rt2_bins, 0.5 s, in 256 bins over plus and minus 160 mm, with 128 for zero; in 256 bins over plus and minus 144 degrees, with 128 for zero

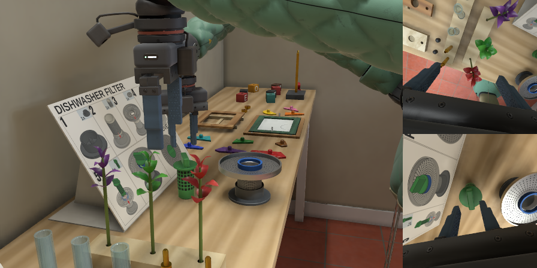R 717 147 147, 0 0 -100, -90 -43 0, 38. L 669 484 280, 0 0 -100, 0 -100 0, 110. Camera 532 1015 440, 15 -94 -30, -99 -15 -2

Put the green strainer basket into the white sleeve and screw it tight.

0 127 126 95 128 128 124 255 128 128 128 128 128 128 0
